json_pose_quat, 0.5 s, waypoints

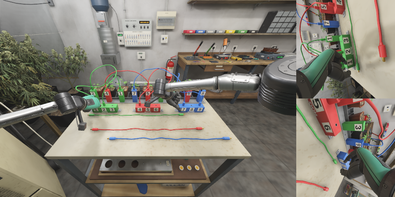R 585 -177 76, -15 -69 -71, 98 -2 -19, 12, tips 15 28 125, 15 66 125, 6 43 74, -10 41 66, -21 39 60. L 581 331 65, 43 57 -71, -71 69 13, 12, tips 15 -27 124, 15 -66 125, 7 -44 74, -10 -40 66, -22 -39 60. Base. Head 0 28. Camera 148 0 451, 81 0 -58, 0 -100 0
{"right": {"position": [0.585, -0.177, 0.076], "rotation": [0.198, 0.636, 0.671, -0.326], "gripper": 0.012, "thumb": [0.015, 0.028, 0.125], "index": [0.015, 0.066, 0.125], "middle": [0.006, 0.043, 0.074], "ring": [-0.010, 0.041, 0.066], "little": [-0.021, 0.039, 0.060]}, "left": {"position": [0.581, 0.331, 0.065], "rotation": [0.326, -0.335, 0.860, 0.202], "gripper": 0.012, "thumb": [0.015, -0.027, 0.124], "index": [0.015, -0.066, 0.125], "middle": [0.007, -0.044, 0.074], "ring": [-0.010, -0.040, 0.066], "little": [-0.022, -0.039, 0.060]}, "base": [0.000, 0.000, 0.000], "head": [-0.001, 0.492]}

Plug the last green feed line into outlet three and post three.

{"right": {"position": [0.585, -0.181, 0.062], "rotation": [0.203, 0.623, 0.677, -0.335], "thumb": [0.015, 0.027, 0.124], "index": [0.015, 0.065, 0.125], "middle": [0.006, 0.044, 0.074], "little": [-0.022, 0.039, 0.060]}, "left": {"position": [0.581, 0.333, 0.063], "rotation": [0.329, -0.320, 0.864, 0.208], "gripper": 0.013, "thumb": [0.015, -0.026, 0.124], "index": [0.014, -0.067, 0.125], "little": [-0.021, -0.039, 0.060]}, "base": [0.000, -0.001, 0.000], "head": [0.007, 0.492]}
